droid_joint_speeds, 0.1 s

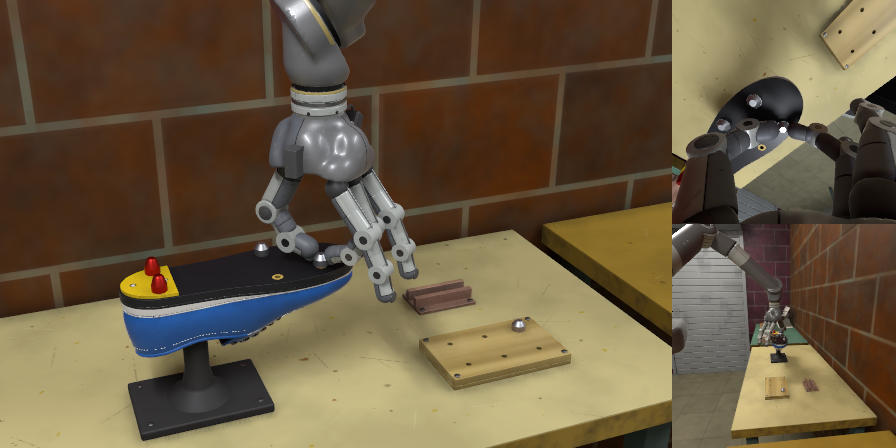R joints -50 45 -41 100 22 58 135, 590 189 178, 0 0 -100, -93 -37 0, 9, tips 0 -18 158, 30 95 176, 0 14 160, -30 94 176. Torso joints 827. Base. Camera -113 767 626, 70 -59 -41, -65 -76 -1

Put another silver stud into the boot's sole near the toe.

[0.08, -0.05, 0.13, 0.00, -0.10, -0.06, -0.40, 1.00, 0.000, -0.032, 0.019, 0.000, 0.000, 0.000, 0.000, 0.045, 0.025, 0.000, 0.000, 0.000, 0.000, 0.000, 0.000, 0.00]
